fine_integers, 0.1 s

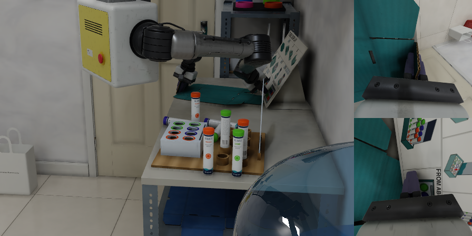R 689 -20 910, 75 8 -66, 64 -37 68, 0. L 441 280 879, -18 28 -94, -51 79 33, 3. Base. Camera -741 -1607 1528, 49 80 -34, 85 -52 0
68924,-1960,90978,20757,14713,10142,0,44059,28014,87947,8457,-28886,-4984,292,0,0,0

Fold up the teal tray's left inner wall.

70295,-3071,90523,20610,14598,10177,500,43583,27716,87840,8292,-28805,-5088,0,1,1,0
